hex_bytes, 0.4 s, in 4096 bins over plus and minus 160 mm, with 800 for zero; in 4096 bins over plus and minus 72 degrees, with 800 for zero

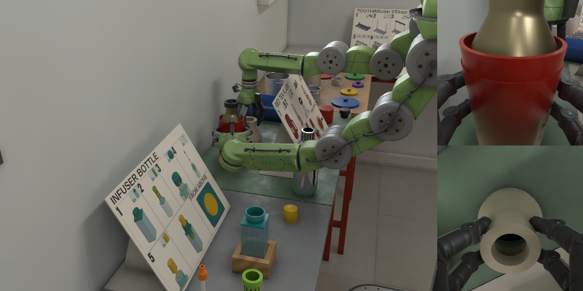R 101 742 1677, 0 100 0, 75 0 66, 38, tips 19 -27 145, 18 28 145, -18 28 145, -18 -27 145. L 28 706 1503, -1 18 98, 100 0 2, 84, tips 18 51 146, 18 -49 146, -18 -49 146, -18 50 146. Base. Camera 815, -1 45 90, 100 2 0

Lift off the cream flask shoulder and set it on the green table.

7F98027F28007FF7D6AB181362F8D77E6A829757E6A7595B7E659795B80080080080080080073C800800800800800800800800800800800800800800800
